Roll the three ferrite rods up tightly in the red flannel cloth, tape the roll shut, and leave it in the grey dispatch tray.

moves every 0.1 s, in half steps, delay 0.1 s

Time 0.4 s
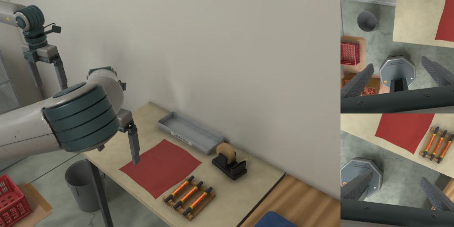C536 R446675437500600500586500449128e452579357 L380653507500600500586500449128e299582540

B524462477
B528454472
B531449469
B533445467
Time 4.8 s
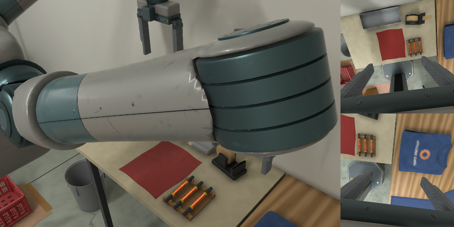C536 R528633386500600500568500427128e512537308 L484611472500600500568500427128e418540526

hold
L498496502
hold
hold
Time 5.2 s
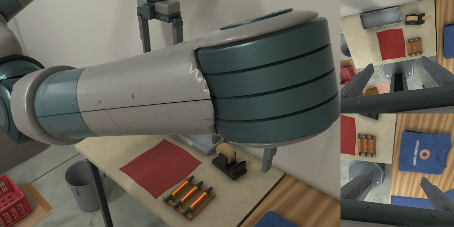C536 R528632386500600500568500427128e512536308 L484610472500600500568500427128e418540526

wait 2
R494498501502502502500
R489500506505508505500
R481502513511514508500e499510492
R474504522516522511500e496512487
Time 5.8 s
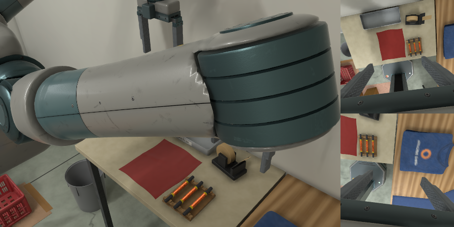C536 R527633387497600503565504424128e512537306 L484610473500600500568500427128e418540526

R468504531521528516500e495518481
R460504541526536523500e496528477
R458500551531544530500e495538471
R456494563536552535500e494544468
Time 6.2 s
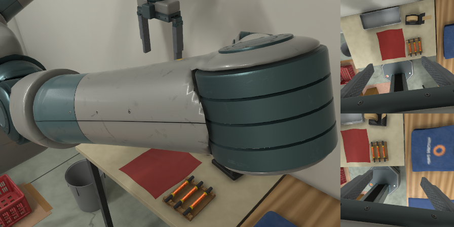C536 R522634392489598516551519416128e511540304 L484610472500600500568500427128e418540526

R458486574541558542500e492554464
R460476584544564547500e491560462
R467466591545570555500e494568466
R477454600545574563500e496578467
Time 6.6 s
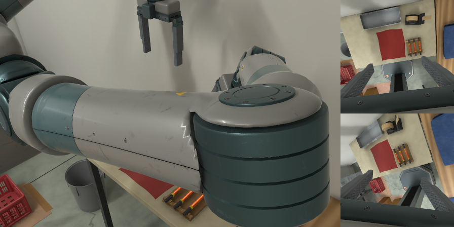C536 R515632405476586544511548413128e509548297 L484610472500600500568500427128e418540526

R491444602546578572500
R509436603546580580500
R526430600547582588500
R543430596545582598500
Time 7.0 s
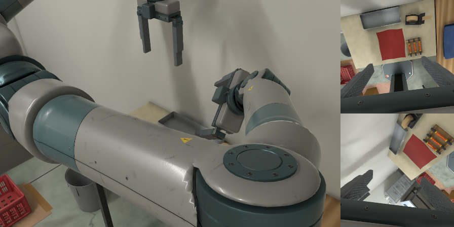C536 R515621425474553580442557443128e509564292 L484610472500600500568500427128e417540526

R561438587543580606500
R575452579540578613500e515620509
R586470573535574618500e518618522
R588492571532572626500e525614539
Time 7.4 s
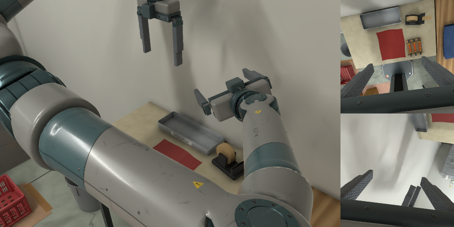C536 R525613438489524597403519485128e510578292 L484610472500600500568500427128e417540526

R585520571527566629500
R573552568521562630500
R554578569512556630500
R532602571506552629500e539580585
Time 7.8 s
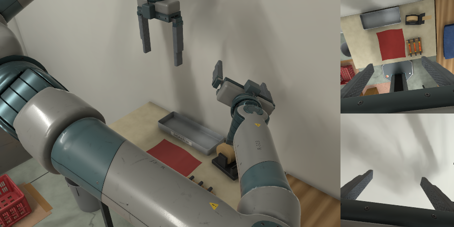C536 R540617450516512598419444520128e514596299 L484610472500600500568500427128e417540526

R505618572499550628500e542568593
R479630571490546622500e544556602
R451638566480542616500e543546608
R426638558472538607500e544532612
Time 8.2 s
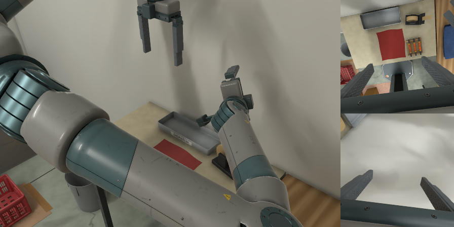C536 R541638462528531591488407536128e520609314 L484610472500600500568500427128e418539526

R404634545466536597500e542522616
R391624531459534588500e540510615
R384612513453532577500e536502612
R383598495447530565500e534492614
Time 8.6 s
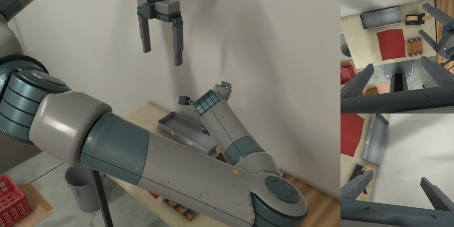C536 R526661470518563576548427549128e527614333 L484610473500600500568500427128e418539526

R386586477445528555500e531482609
R395570464443526544500e527476605
R407556452445524534500e521474597
R419540444444522526500e518472591
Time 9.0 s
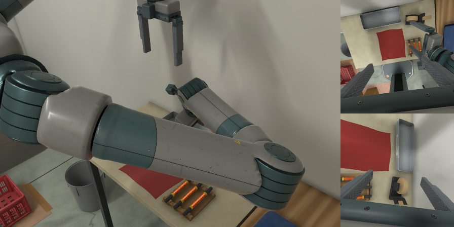C536 R505677464504589545577469555128e533611355 L484610473500600500568500427128e418539526

R432528441448520519500e515468582
R444518441453516512500e510470575
R457510445458514506500e508472565
R467504449463512503500e506474556
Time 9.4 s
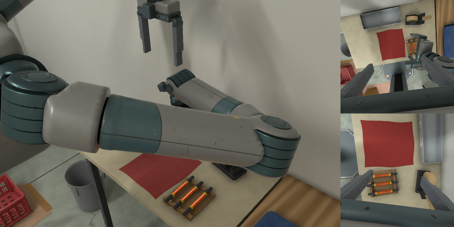C536 R496682455499598521584489553128e534607365 L484610473500600500568500427128e418539526

R475500457469510500500e503480547
R482498464476508500500e501484537
R488498475482506499500e501490527
R493496484e501490516
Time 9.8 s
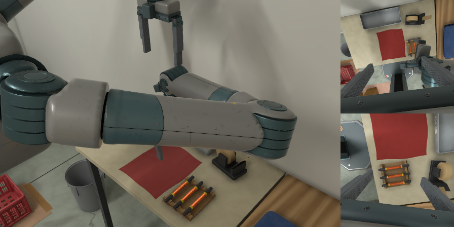C536 R492682447500600502588499548128e535603374 L484610473500600500568500427128e418539526

Re500496512
R496498497498500500500
hold
hold
hold
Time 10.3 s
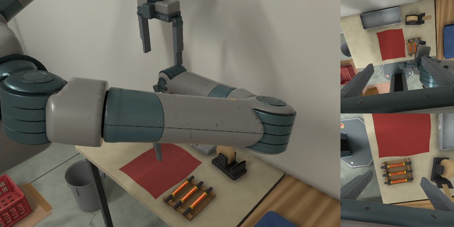C536 R492682446500600500588500547128e535602375 L484610472500600500568500427128e418539526

hold
R496496501
R494496501
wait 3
R496498499500542500500 L496498499500458500500
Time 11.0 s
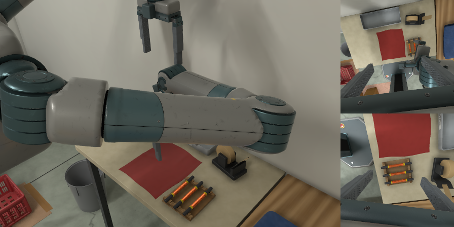C536 R492682447500600500588500547128e535602375 L484610472500600500568500427128e418539526

R498500500500582500473 L496498499500414500500
R498518500500592500500 L496498499500382500500e494468487
R498540498500576500464 L496498499500374500500
R496556497500558500500 L496496499500374500500
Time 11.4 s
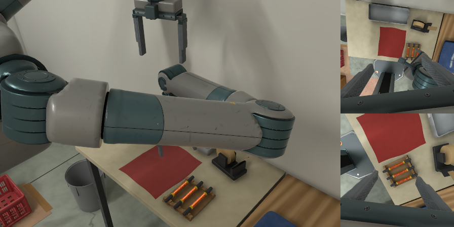C536 R492682447500600500599500514101e535605374 L484610472500600500591500459128e417536524

R496560499500550500473 L496498499500374500500
R496560501500546500500 L496498501500372498500e493462480
R498560502500546498485 L496498501500372498500
R498560500500548498500 L496498501500372498500
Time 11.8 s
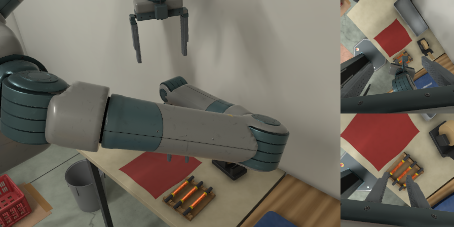C536 R492694446499600500597501478033e532615373 L484610472500600500591500542128e415527520

R496560499500548498500 L496498499500374500500e495458473
R496560499500548500500 L496498499500374500500
R498560500500546500500 L494502501500378500497
R498560500500546500500e482540499 L482520509500402500500
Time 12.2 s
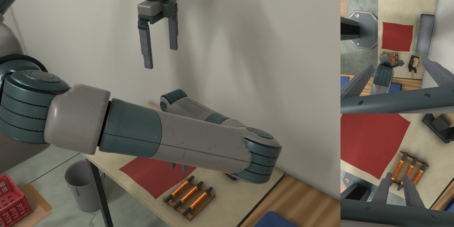C536 R492704446500600500589500454032e529621372 L484610472500600500545500589128e414521517

R498554500500544498500e484536499 L466544518500430500496
R498538502500530498500 L454564526500448500500
R496518501 L447574531500454498496e484504519
L446576531500456498500e487504518
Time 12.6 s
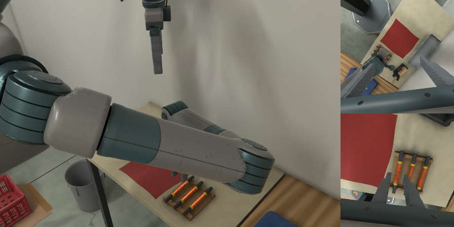C536 R492714446500600499573499432032e526627372 L479618475499600500493500600117e411519517

L446576529500456500497e489506516
L446576529500456500500
L446578529500456500496
L446578529500454500500
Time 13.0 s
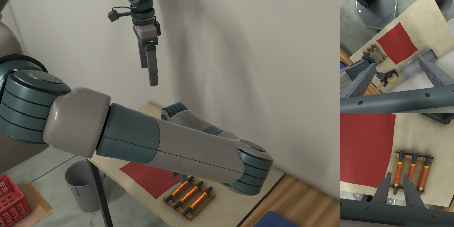C536 R492714446500600500573500432032e526628372 L470632480500600500466500594110e409519519

L446578531500454500496e500526524
L446576531500454500500e497546540
L446576529500456500496e489568559
L446578529500456500500e485584568
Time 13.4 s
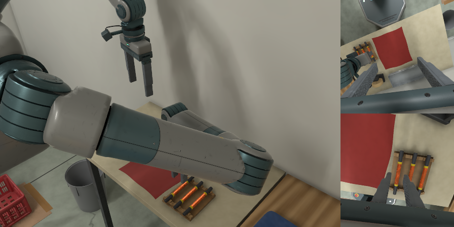C536 R492714446500600500573500432032e526627372 L462644485500600500445500583106e408522523

L446578529500456500500e478594573
L447578531500454500500e472602576
L446578529500454500500e466608573
L448578529502454500500e460618572
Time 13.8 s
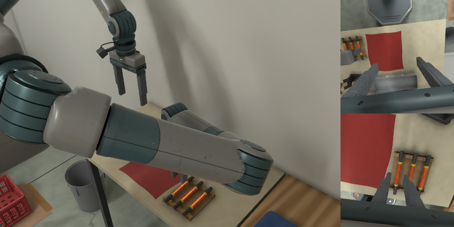C536 R492714446500600500573500432032e526627372 L453659490500600499422500563102e403541538

L446578529502454500497e453622567
L448578529502454500497e451618558
L446578529500456498500e441614552
L448578529500456498500e443602542
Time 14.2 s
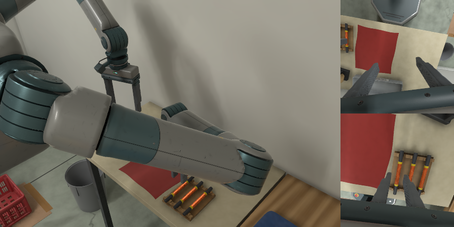C536 R492714446500600500573500432032e526628372 L445672495499600500409499542099e397557546

L448578529500456498500e438602537
L446578529500454500500e437600531
L448576527500456500500e436594525
L453568524500460500500e440588517
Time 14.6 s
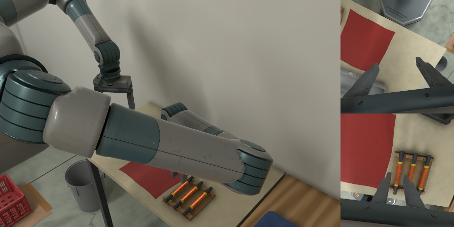C536 R492714446500600500573499432032e526628372 L436685500500600500401500516099e386574553

L461556521502466500500e445580512
L475536514e462554507
Le479528504
L496504499500498498500
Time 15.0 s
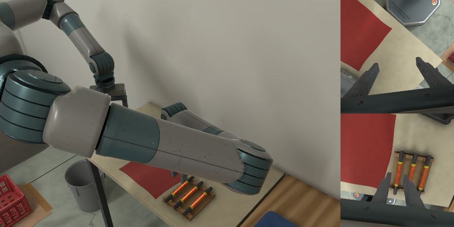C536 R491714447500600500573499432032e526627372 L429696504500600500400500495099e375589556

hold
hold
L498498500500500500500
L498498500
hold
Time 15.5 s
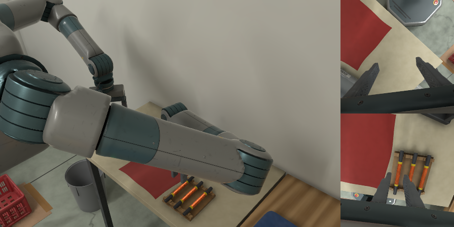C536 R492714446500600500573499432032e526627372 L429697504500600500400500494099e375589556

R500498498
hold
hold
R499526492502502500500
R498554487502504500500
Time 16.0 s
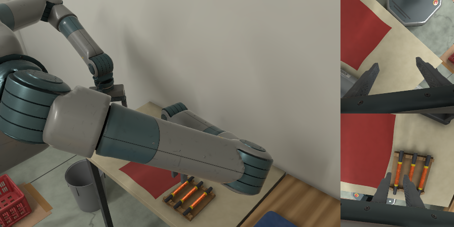C536 R492715446500600500573500432032e526628371 L429697504500600500400500494099e375589556

R499570486
R497560493
R498538498
hold
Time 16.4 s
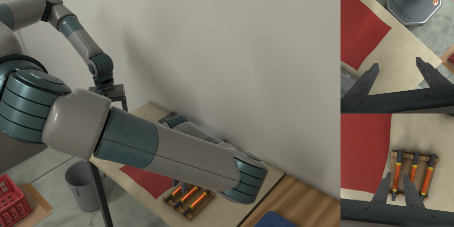C536 R492725445500600500572500430032e524632370 L429697504500600500400500494099e375589556

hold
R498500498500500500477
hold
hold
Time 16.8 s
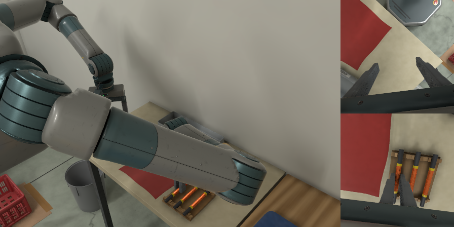C536 R492726445500600500572500431012e523633370 L429697504500600500400500494099e375589556

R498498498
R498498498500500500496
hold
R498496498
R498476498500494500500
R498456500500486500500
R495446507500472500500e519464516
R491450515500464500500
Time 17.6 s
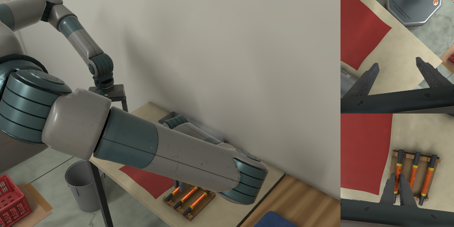C536 R492723445500600501574500433012e524632369 L429697504500600500400500494099e375589556

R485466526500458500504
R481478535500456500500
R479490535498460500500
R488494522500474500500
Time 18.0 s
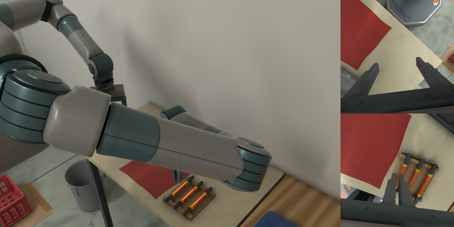C536 R489716449500600501589500455007e526627377 L429697504500600500400500494099e375589556

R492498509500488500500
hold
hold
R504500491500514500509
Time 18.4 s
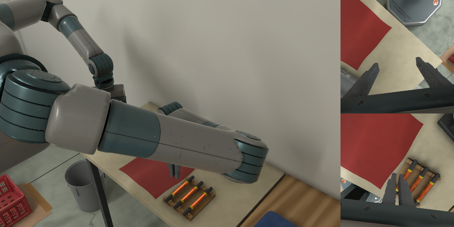C536 R488716452500600500593500462007e526627378 L429697504500600500400500494099e375589556

R507502485500526500517
R508504477500536500500
R509504475500538500508
R509504475500538500500
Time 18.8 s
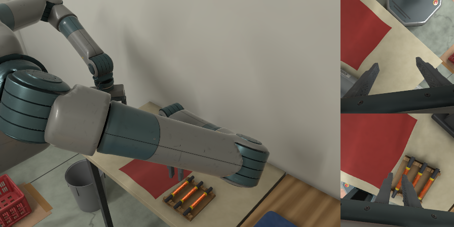C536 R489717450500600500587500451024e526628376 L429697504500600500400500494099e375589556

R510508477500538500500
R508524481500530500500
R505540485500518500500
R504546491500508498500
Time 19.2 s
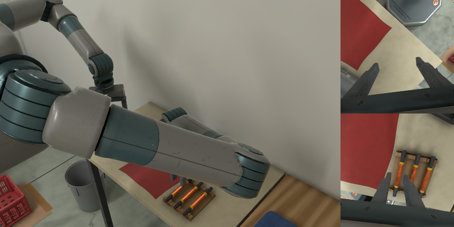C536 R491720446500600500574500432032e524631370 L429697504500600500400500494099e375589556

R501542494
R498526498
R496512497500500500500
hold
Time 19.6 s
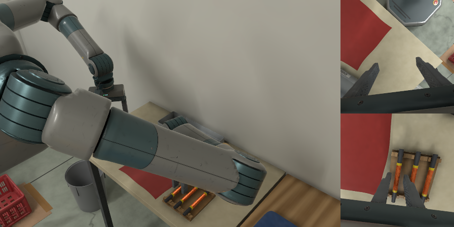C536 R492726445500600500572500431032e523634370 L429697504500600500400500494099e375589556

hold
R500498500500500500475
hold
hold
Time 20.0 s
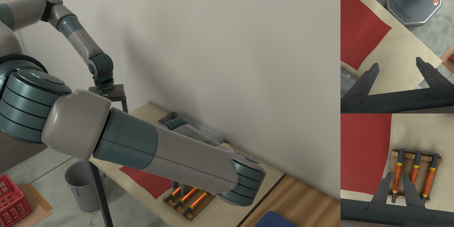C536 R491726445500600500572500431012e523634370 L429697504500600500400500494099e375589556

hold
R498494500
R498478498500494500500e509484504
R498458500500488500500e515474505
R495448503500476500500e518466512
